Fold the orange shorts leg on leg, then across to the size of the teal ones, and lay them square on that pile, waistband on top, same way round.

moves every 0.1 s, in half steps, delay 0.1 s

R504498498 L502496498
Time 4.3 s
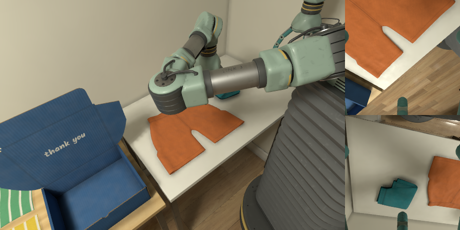C545 R608613433500600500404500471142t500418647i571541647m429541647e654500440 L521630414500600500596500529142t500582647i571459647m429459647e491581351

B499503500
B497509500
L502498498 B494519500
B491529500
B489539500
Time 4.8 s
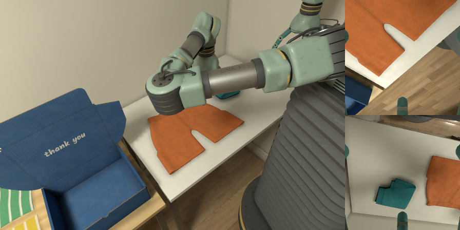C545 R605613431500600500404499471142t500418647i571541647m429541647e651500438 L518630412500600500596500529142t500582647i571459647m429459647e488581349

B487547500
B485553500
B483557500
R502498500 B482560500
B482561500
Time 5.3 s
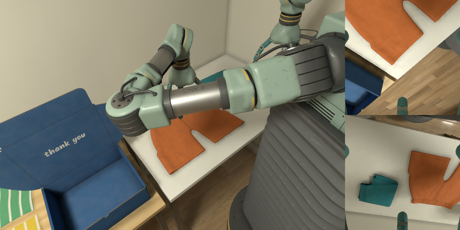C545 R582613416500600500404500471142t500418647i571541647m429541647e630500424 L495630397500600500596500529142t500582647i571459647m429459647e468581336

B482560500
B483557501
B484552501
B486546500
B488539500
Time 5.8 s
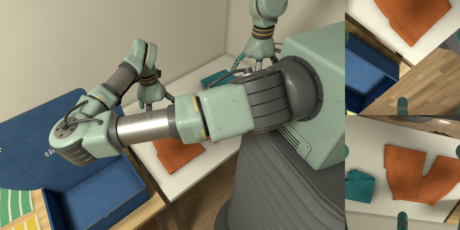C545 R557613400500600500404500470142t500418647i571541647m429541647e606500408 L470630380501600500596499530142t500582647i571459647m429459647e443581319

B491531500
B494521500
B497511500
hold
hold
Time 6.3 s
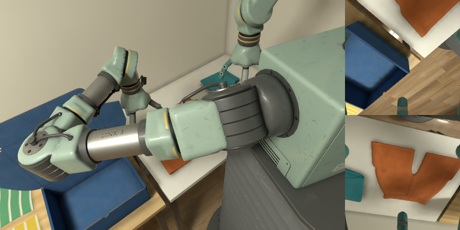C545 R547613393500600500404500471142t500418647i571541647m429541647e594500400 L460630373501600500596499529142t500582647i571459647m429459647e431582312

hold
hold
hold
hold
hold
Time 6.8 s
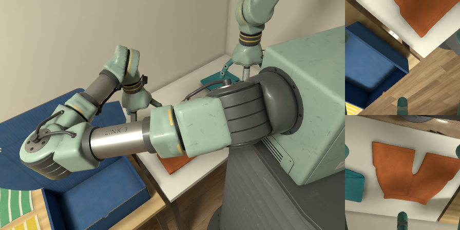C545 R548613393500600500404500471142t500418647i571541647m429541647e593500400 L461630374500600500596500530142t500582647i571459647m429459647e431581311

hold
hold
hold
hold
hold
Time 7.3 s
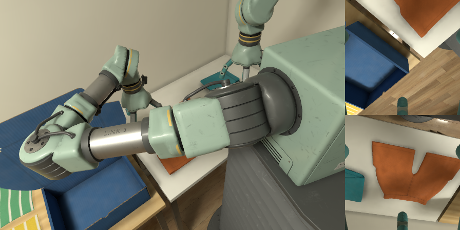C545 R548613394500600500404500471142t500418647i571541647m429541647e593500400 L461630374500600500596500529142t500582647i571459647m429459647e431581311

R502500500500498500500t500501501i498499501m502499501 L507498507t500498501i498501501m502501501
R505502506500494500500t500507502i491495503m509495503e506514521 L512496519500502500500t500493502i491505503m509505503
R507504509500492500500t500504501i495497502m505497502e511522531 L517496530t500496501i494503502m506503502
R507504513500490500500t500513504i483490505m517490505e514524535 L520496538t500487504i482510505m518510505
R507504513500490500500t500501499i501501499m499501499e511522529 L522498542500502500500t500499499i501499499m499499499
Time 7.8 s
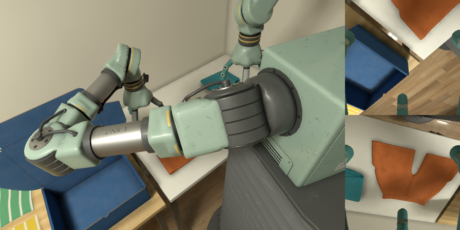C545 R548614394500600500405500468135t500423648i565537649m435537649e594502402 L462630377500600500596500529135t500577648i565463649m435463649e431583315

R507506513500488500500t500507501i491495502m509495502 L523498544t500492501i489506502m511506502
R505506514500488502500t500494497i508505496m492505496 L523496544500504500500t500506497i508496496m492496496
R505506514500486502500t500500498i504502497m496502497 L525496546t500500498i504498497m496498497
R506506515502486500500t500501497i505503496m495503496 L525496550500504500500t500500498i505497497m495497497
R508508515502486500500t500506499i500500498m500500498 L528496553500504502500t500494499i500500498m500500498
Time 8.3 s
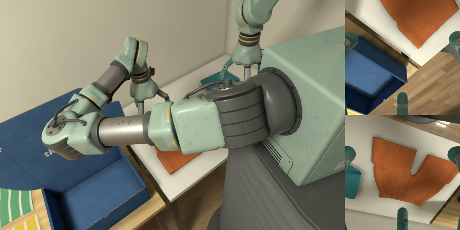C545 R549615398500600500409500459130t500427647i563537648m437537648e597505407 L466630386501600500596500527129t500573647i563464648m437464648e432586326

R508510517500486500500i498499499m502499499 L528496555i498501499m502501499
R508510517500484500500t500505500i496498500m504498500 L530496559502504502500t500495499i497502499m503502499e515498565
R508508519500484500500t500503500i496498500m504498500 L530496559502504500500t500497500i496502500m504502500e519498566
R510508519500482500500i496498500m504498500 L531496561i496502500m504502500e519490566
R510508519500482500500i496498500m504498500 L533496561500504500500t500499500i496503500m504503500
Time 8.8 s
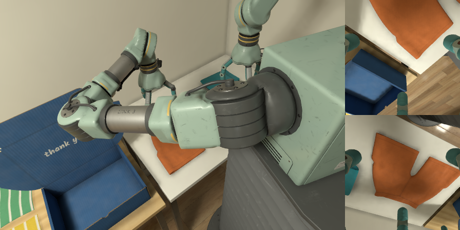C545 R550617402500600500414500450120t500434647i559535647m441535647e599508411 L472630399500600500597500524119t500566647i559466647m441466647e435587339

R508510519500482500500t500505500i493496500m507496500 L533498563500504500500t500495500i496503500m504503500
R508510519500484500500t500507500i496497500m504497500 L533498565500504500500t500493500i496503500m504503500
R508510519500484502500t500509500i494496500m506496500 L533496567502504500500i496502500m504502500
R508510519500482502500t500507500 L533496567502504500500t500494500i496502500m505502500e531482567
R508510519502482500500t500506500i496498500m504498500 L533496567502506500500t500493500i495502500m505502500e531480563
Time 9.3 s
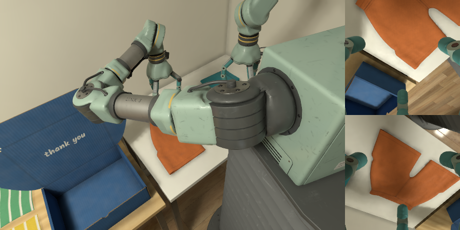C545 R551620406500600500420500439103t500442647i552530647m448530647e602513415 L478630412500600500598500522105t500559647i553470647m447470647e441586353

R508510519502482500500t500505500i496498500m504498500 L533496567t500493500i495502500m504503500
R508510521500482500500t500506500i496498500m504498500 L533496567500504500500t500494500i493504500m507505500
R508510521500482500500t500505500i496497500m504497500 L533496567500504500500t500495500i496503500m504503500
R508510521500482500500t500506500i493496500m507496500 L533496567500504502500t500495500i493504500m505502500
R510510519500482500500t500501500i492495500m508495500 L533496567502506502500t500495500i496503500m505502500
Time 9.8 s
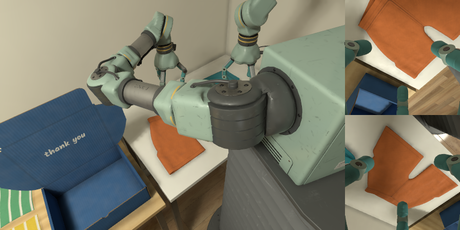C545 R552622411500600500429500429088t500451647i546527647m454527647e605517420 L484630427501600499598500519087t500549647i546474647m455474647e448582366

R508510519500482500500t500511498i480489497m520489497 L533496565t500496500i496503500
R508508519500482502500t500505500i496498500m504498500 L533496563502504500500t500495500i496503500m504503500
R508510519500482502500t500505500i496498500m504498500 L533496561500504500500t500495500i496502500m504503500
R508508517500484500500i499499501m501499501 L531496561500504500500t500495500i496502500m504503500
R508508517502484500500t500508499i488493498m512493498 L530496559500504500500t500495500i496502500m507504500
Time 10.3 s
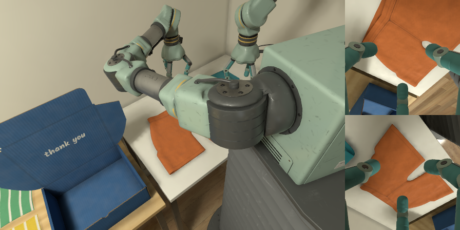C545 R553625415500600500439499421065t500459646i535520646m465520646e608521423 L490630441500600500599500515072t500542647i539478647m461477647e457581378

R508508517502484500500t500504500i497498500m503498500 L530498557t500495500i496502500m504502500
R508508517500484500500t500504501i498499501m502499501 L528496555502504500500t500495500i496502500m504502500
R508508517500486500500t500501500i499500500m501500500 L528496553502504502500t500496500i496502500m504502500
R506508515500486500500t500508498i489494497m511494497 L526496552t500495500i496502500m504502500
R505506514500488500500t500502500i498499500m502499500 L525498548502504502500i496503500m504502500
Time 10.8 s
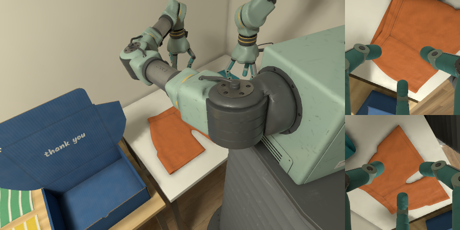C545 R554627419500600500448500415051t500465646i528516646m472516646e610525426 L496629453500600500599500513059t500535647i534480647m467481647e468578387

R505506512500488500500t500510497i489493496m511493496 L523496546t500496500i496503500m504503500
R505504512500488500500t500500501i502501502m498501502 L522496540t500497500i496503500m504503500
R505506510500488502500t500503499i496497499m504497499 L520496538500502500500t500497500i495502500m504503500
R505504510500490502500t500511497i486492495m514492495 L518496534i495502500m505502500
R505504508500492500500t500500501i499500500m501500500 L515496531500502500500t500497499i497501499m503501499
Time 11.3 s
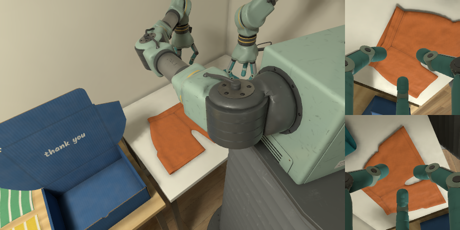C545 R555629422500600500456500410035t500472645i521512645m479512645e612528428 L500629462500600500599500511045t500529647i528484647m473485647e478576394

R503502506t500507499i492496497m508496497 L512496519t500491497i490506496m510506496
Rt500495503i511506504m489506504 Lt500499500i498501500m501501500
R500498498m491505503 Lt500497499i495503499m505503499
Lt500505502i503498502m497498502
Ri504502501
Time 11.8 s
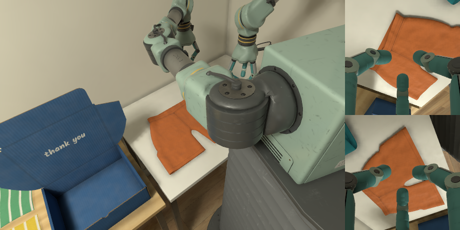C545 R556629423500600499458500409035t500473646i522513646m478513646e613530428 L502629466500600500599500510033t500524645i521488645m479488645e485574397

hold
Lt500501500
hold
R504496496 L503496494
hold
hold
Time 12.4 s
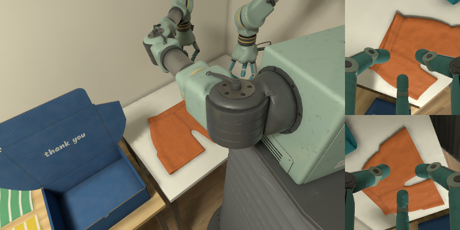C545 R556629423500600500458500409039t500472647i524514646m476514646e613530428 L502629466500600500599500510039t500528646i524486646m476487646e484574397

L501496494
hold
hold
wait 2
R500506498e498510500 L502504496e511510505
R500518498e498522500 L502516496e511522505
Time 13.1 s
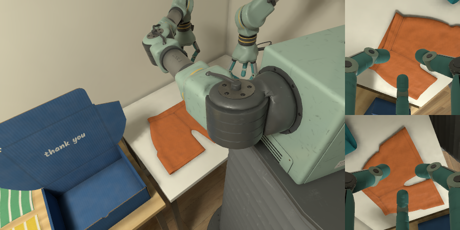C545 R556629423500600500458500409039t500472647i524514646m476514646e613530428 L502629466500600500599500510039t500528646i524486646m476487646e484574397

R502534498e498538500 L502534496e511538505
R502546498e500554502 L502548498e511550505
R502558498e500564504 L500558498e511560505
R502566498e499572506 L502566498e511566505
R502564498e498568504 L502562496e510564503
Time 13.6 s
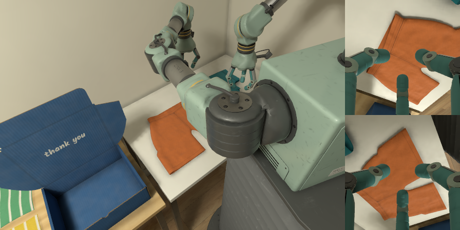C545 R556638423500600500458500409039t500472647i524514646m476514646e613536428 L502638466500600500599500510039t500528646i524486646m476487646e484582397

R500558498e498564504 L502556496e508558503
R500552498e500560502 L502550496e508554503
R502552498e500560502 L502550496e508554503
R502554498e500562502 L502552496e511556505
R502554498e500562502 L502554496e511558505
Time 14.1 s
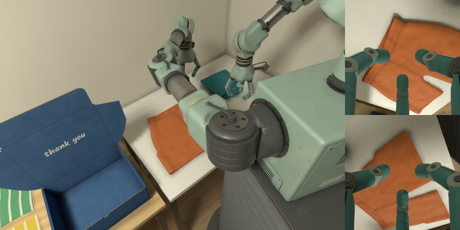C545 R556651423500600500458500409039t500472647i524514646m476514646e612549428 L502651466500600500599500510039t500528646i524486646m476487646e484594397

R502552498e500562502 L502554498e511558505
R502552498e502562502 L502552498e511558505
R502554498e502562502 L502552496e508558503
R500554498e500564502 L502552496e508558503
R500556498e500564504 L502554496e508558503
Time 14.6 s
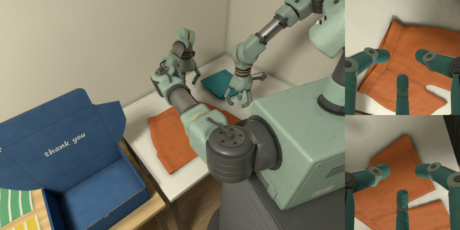C545 R556663423500600500458500409039t500472647i524514646m476514646e612561428 L502663466500600500599500510039t500528646i524486646m476487646e484606397

R500554498e500562504 L500554498e508556503
R502554498e500562504 L500554498e508556503
R502548498e502558502 L502548496e508554503
R502540498e504552500 L502538496e508548503
R500526498e504536500 L502524496
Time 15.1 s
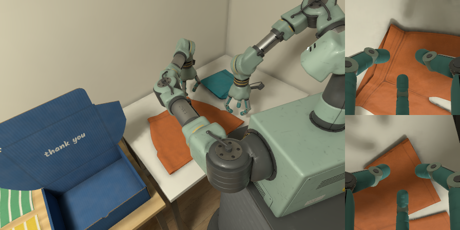C545 R556674423500600500458500409039t500472647i524514646m476514646e612573428 L502674466500600500599500510039t500528646i524486646m476487646e484618397

hold
hold
hold
hold
R502500498
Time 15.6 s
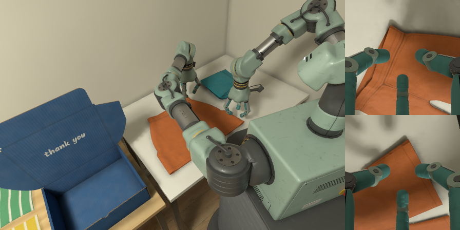C545 R556676423500600500458500409039t500472647i524514646m476514646e613576428 L502676466500600500599500510039t500528646i524486646m476487646e484622397

L502500498
hold
R502504498 L502504498
R500510498 L502510498
R498520498 L502520498
R498526498502498502500 L502526500500502500500
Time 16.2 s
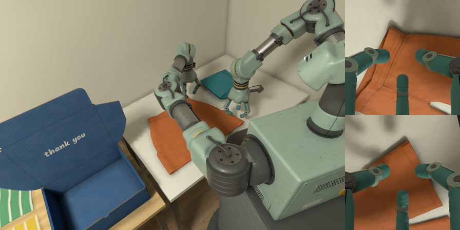C545 R556678423500600500458500409039t500472647i524514646m476514646e613577428 L502678466500600500599500510039t500528646i524486646m476487646e484622397

R498530498 L502530500
R498532498 L502532500
R498532498 L500532500
R498532498e493538513 L500530500
R498528498e499542514 L500528500
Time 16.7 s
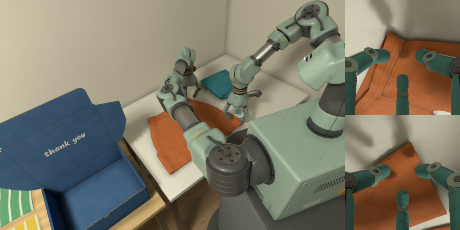C545 R555684423500600500459500409039t500472647i524514646m476514646e611581430 L502684466500600500600500509039t500528646i524486646m476487646e486626397

R498524500e504544516 L502524500
R498516500e503534512 L502516498
L502506498502500500500
hold
hold
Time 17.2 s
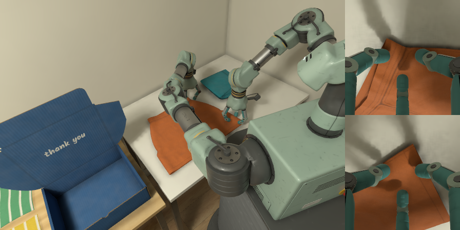C545 R554688424500600500459500409039t500472647i524514646m476514646e611588432 L502689467500600500600500509039t500528646i524486646m476487646e487629398

hold
hold
R502502498 L502502498
R502504498 L502504498
R502506498 L502506496
R500504498 L502506496
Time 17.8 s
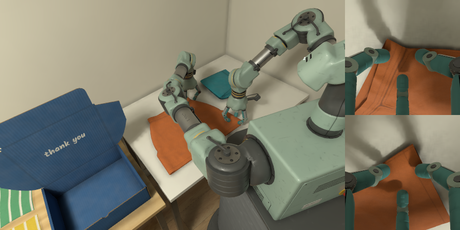C545 R554689424500600500459500409039t500472647i524514646m476514646e611588432 L502689467500600500600500509039t500528646i524486646m476487646e487629397

R500504498 L502508496
R500504498 L500508496
R502506498 L502506496
R502506498 L500506496
R502506498 L502506498
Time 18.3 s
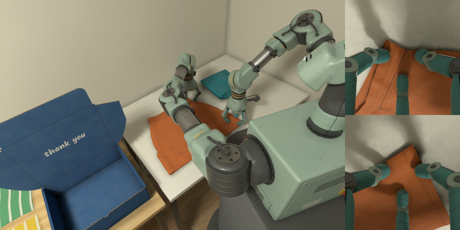C545 R554690424499600500459500409039t500472647i524514646m476514646e610589432 L502691467500600500600500509039t500528646i524486646m476486646e487630397

R502506498 L500508498
R500506498 Lm499499500
R500506498 L502506496i501500501
R500506500
Li502500501
Ri501501501 Li502500501
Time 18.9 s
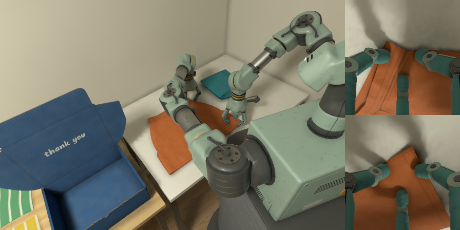C545 R554692423499600500459500409039t500472647i524513646m476514646e610590433 L502691467500600501600500509039t500528646i523486646m476486646e488631397

Rt500499500m500501501 L500504496m499499501
R502504498
Ri500501502m499501501
R502502498 Li503500501
Ri501502502
hold
Li503499502
Lm499498501
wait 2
Rt500501500i498500500m502499500 Lt500499500i500501500m501500500
R498504498t500507498i490495497m509495497 L499506494t500492497i490506496m510506496
Rt500515494i481489491m519489491 L499504492t500484494i480512491m520511491
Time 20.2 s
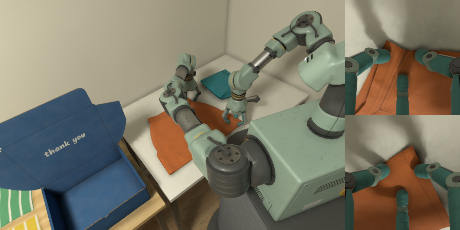C545 R554691423500600500459500409038t500472646i523513646m476513647e610590433 L502691467500600501600500509038t500527646i523487646m476487646e488631397

R496502498t500524489i471483482m529483482 Lt500476488i470517481m530517481
R496500498t500525487i472483479m529483479 L499500492t500476487i471516479m530517478
R496500496t500515493i481490488m519490488 L499498490t500485493i482510488m518510488
R496500496t500511496i485492491m514494493 L499500490t500491497i487506493m514506493
R496502496t500510496i486492491m513495493 L499502490t500513507i513491509m488491509
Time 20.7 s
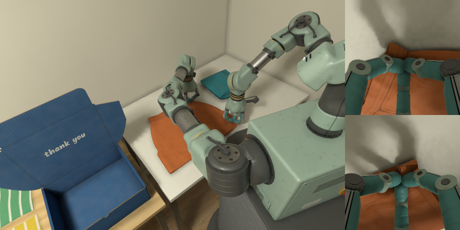C545 R553692424500600500459500409000t500489641i507503640m493501639e609591433 L502693466500600500600500509000t500509640i505499638m494499638e486631397

R502496498t500511495i485492491m514494492 L502496498t500505504i504496505m497496505
Rt500512494i484491490m515494492 Lt500493499i491503498m510504497
Rt500513494i483491490 Lt500483493i479511487m521511487
Rt500514493i483491489m516493490 Lt500483492i479512486m521512486
R502500500i482490487m517492489 Lt500486492m520510486
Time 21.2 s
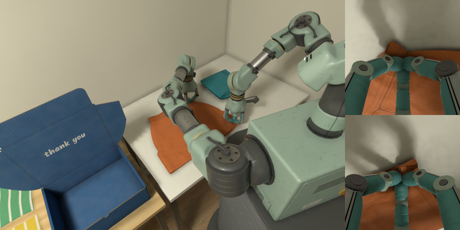C545 R553692423499600500459500409000t500490643i507504642m494502641e609591433 L502692466500600500600500509000t500508643i505498642m495498642e486631397

Rt500510495i487492492m512495493 Lt500490495i486508491m515508491
Rt500514492i482489487m517492489 Lt500486492i481510486m520510486
Rt500523484i472484475m527486477 Lt500477484i471516473m529516473
Rt500524484i471483474m528486476 Lt500477483i470516472m530516471
Rm528486475 Lt500477483
R502498498t500524483i471483473 L500498498
R502492498m528485475 L500492498
R500484498500502498500 L500486498
R500478498 L500480496
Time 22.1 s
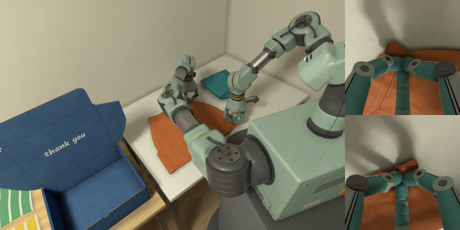C545 R553692423499600500459500409000t500491643i506504643m494502642e609590433 L502692466500600500600500509000t500507643i505498642m495498643e486631397

R498476496 L499478494
R497476494500500500500 L499476494
R497476494 L499478494
R498478496 L497480494t500502504i502498504m499499504
hold
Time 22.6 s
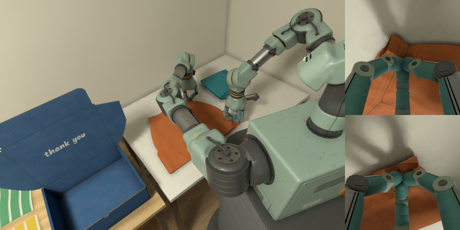C545 R553688423500600500459500409000t500491643i507504643m494502642e609587432 L502688466500600500600500509000t500507643i505498642m495498643e485629396

R500492498 Lt500501503i500499503m500500503
Lt500495500i497501501m503502500
Lt500495499i496502499m503501498
R502498498 L502496496t500498499i499501499m501500499
L503496494t500500499i500500499m500500499
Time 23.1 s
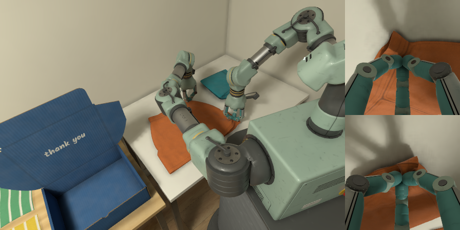C545 R553686423500600500459500409000t500491643i507504643m494502642e609586431 L501687465500600500600500509000t500508648i507496648m493496648e484628396

L503496490t500510499i509495499m492495499
L503496490t500503499i502499499m498499499
L503496488t500509500i508495500m492495500
L503494490t500503500i503498500m496498500
L503494490t500511500i510494500m490494500
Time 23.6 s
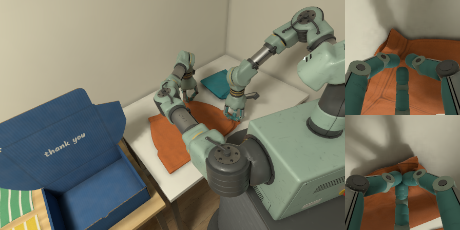C545 R553686423500600500459500409000t500491643i507504643m494502642e609586431 L501687464500600500600500509011t500514647i512493646m489493646e483629396

L503494490t500517500i515491500m485491500
Lt500521500i519490500m482490500
Li514492500
hold
Lt500502500
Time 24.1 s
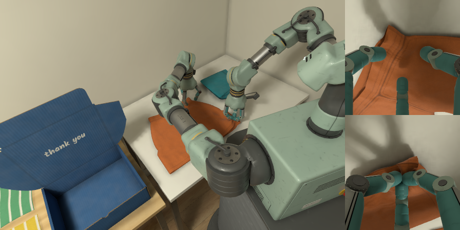C545 R553686423500600500459500409000t500491643i507504643m494502642e609586431 L502686463500600500600500509056t500537647i531482646m470482647e481629395

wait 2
L504500498
L508504499
L512508499
L514510499
L512510499
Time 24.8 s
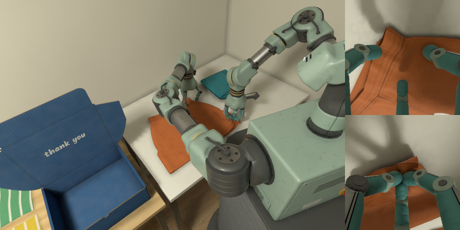C545 R553686423500600500459500409000t500491643i507504643m494502642e609586431 L502687463500600500600500509062t500539647i534480646m467481646e482629395

L512508499
hold
hold
hold
hold
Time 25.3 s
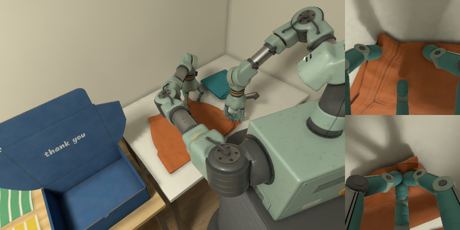C545 R553686423500600500459500409000t500491643i507504643m494502642e609586431 L504689463500600500600500509062t500539647i534480646m467481646e483630396

L502498496
L502502496
L500506496
L500508498
L500508498
L502508498
L502508498
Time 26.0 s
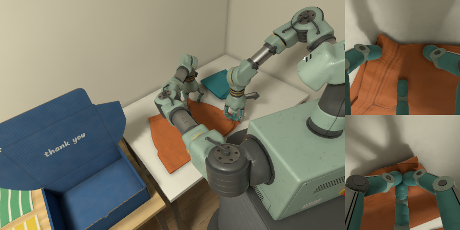C545 R553686423500600500459500409000t500491643i507504643m494502642e609586431 L504691463500600500600500509062t500539647i534480646m467481646e483631395

L502508496
L502508496
hold
Lm499500501
Li500500501
hold
L502506496i501501501
hold
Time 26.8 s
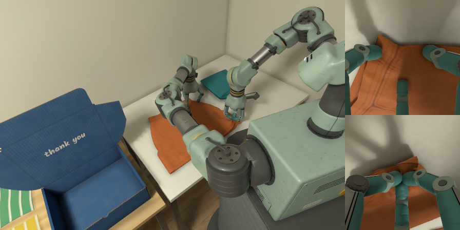C545 R553686423500600500459500409000t500491643i507504643m494502642e609586431 L504691463500600501600500509062t500539647i533480646m466480646e484632395

hold
Li501501501
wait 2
Lt500496499i496503499m504503499
Lt500490498i488507497m512507497
Lt500484496i481512494m520512494
L500504496t500486496i483510494
L500502496t500491498i490506497m510506497
L497502494t500497500i498501501m503501500
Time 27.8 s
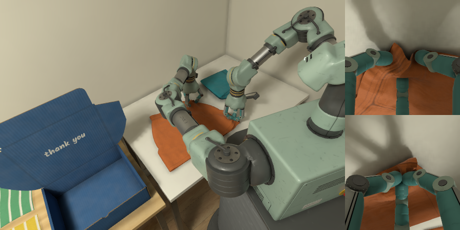C545 R553686423500600500459500409000t500491643i507504643m494502642e609586431 L504692463500600500600500509029t500525643i518490642m482490642e484632395

L499502494t500500502i503498503m499499502
L500504496t500501502i504497503m497498502
L500506496t500502502i504497503m497498503
Lm497498502
L500508496t500502502i504498503m497498502
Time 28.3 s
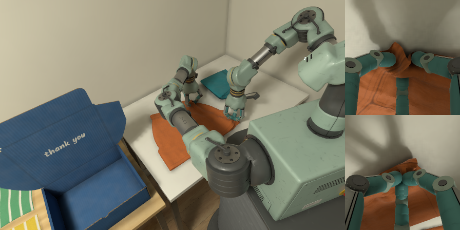C545 R553686423500600500459500409000t500491643i507504643m494502642e609586431 L504692463500600501600500509026t500522644i517490643m482490644e483632395

hold
Lt500503502i504497502m496498502
Lt500506501i507496502m494497502
L500508496t500509501i510494502m491495502
Lt500510501i510494502m490495502
Lt500508502i510494503m490495502
Lt500507502i509494503m491495502
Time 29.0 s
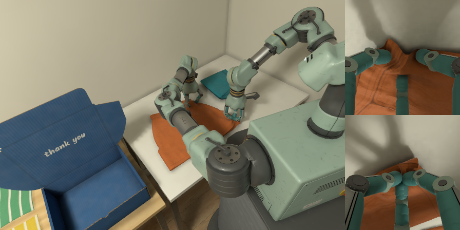C545 R553686423500600500459500409000t500491643i507504643m494502642e609586431 L504692463500600501600500509040t500530645i523487645m477486645e483632395

L499508494t500503501i504497502m497498502
Lt500496499i495502499m506503499
Lt500489497i488507496m513508496
L499508494t500484495i481510492m519512492
Lt500480492i477513488m523514487
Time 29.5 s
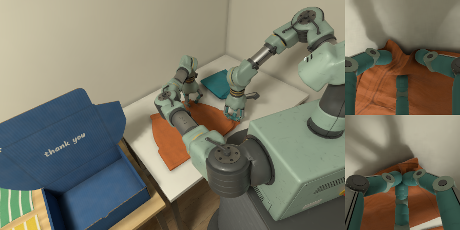C545 R553686423500600500459500409000t500491643i507504643m494502642e609586431 L504692463500600501600500509029t500525644i519490643m482489643e483632395

L499504494t500488496i486507494m514508493
L499502494t500496500i496502500m505503499
L499502494t500500502i500499503m501499502
L499504494t500502502i502498503m499498503
L500506496t500502502i502497503m498498503
